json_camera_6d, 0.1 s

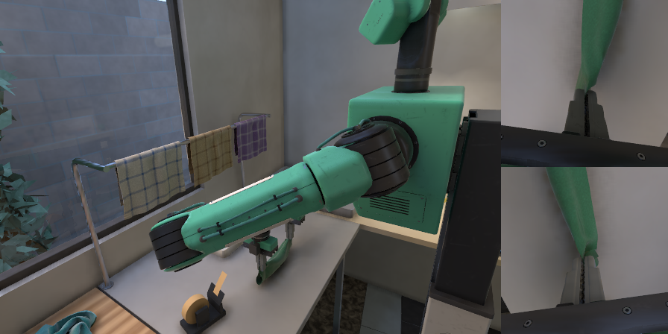R 159 275 1122, 6 94 34, -82 -15 55, 2. L 38 342 961, 5 94 34, 82 15 -56, 2. Base. Camera 730, -5 -94 -34
{"right": {"position": [0.159, 0.275, 1.122], "rotation": [-0.570, 0.313, -0.760, -0.820, -0.147, 0.554], "gripper": 0.002}, "left": {"position": [0.038, 0.342, 0.961], "rotation": [0.576, -0.304, 0.759, 0.816, 0.152, -0.558], "gripper": 0.002}, "base": [0.000, 0.000, 0.000]}

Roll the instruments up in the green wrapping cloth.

{"right": {"position": [0.159, 0.280, 1.124], "rotation": [-0.573, 0.312, -0.757, -0.817, -0.148, 0.558], "gripper": 0.000}, "left": {"position": [0.038, 0.346, 0.963], "rotation": [0.576, -0.304, 0.759, 0.816, 0.153, -0.558], "gripper": 0.000}, "base": [0.000, 0.000, 0.000]}
